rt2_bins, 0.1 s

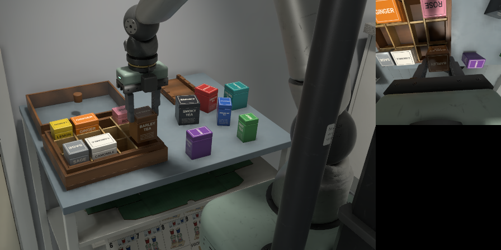R 411 198 128, 0 0 -100, 4 -100 0, 53. Base. Camera -416 553 620, 75 -44 -50, -48 -88 4

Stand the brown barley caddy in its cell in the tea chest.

0 128 128 122 128 128 128 157 128 128 128
